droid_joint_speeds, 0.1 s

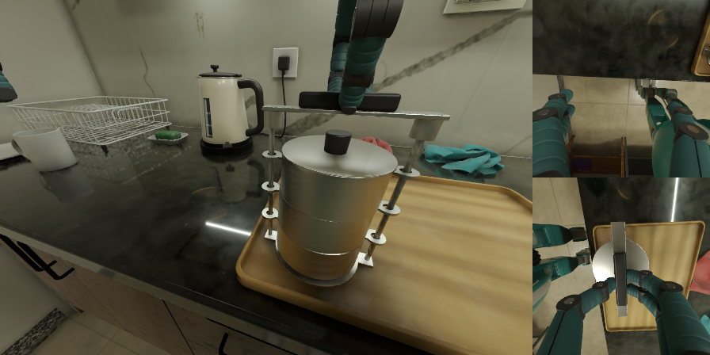R joints 114 38 -84 102 110 -82 85, 377 10 1057, 1 -1 -100, 100 0 1, 9, tips 0 -14 145, 12 13 146, -12 13 147. L joints 9 116 11 131 -63 82 -46, 275 343 1065, 0 0 -100, 0 -100 0, 126, tips 0 75 145, 12 -74 147, -12 -74 147. Torso joints 487. Base. Head 18 30. Camera 194 27 1069, 82 26 -50, 30 -95 0

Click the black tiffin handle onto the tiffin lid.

[-0.03, -0.01, -0.02, 0.00, -0.03, 0.02, 0.01, 1.00, 0.000, 0.000, 0.000, 0.000, 0.000, 0.000, 0.000, 0.000, 0.000, -0.03, 0.03, 0.01, -0.01, 0.01, -0.03, -0.02, 0.00, 0.000, 0.000, 0.000, 0.000, 0.000, 0.000, 0.000, 0.000, 0.000, 0.000, 0.000, 0.000, 0.00, 0.00, 0.00]
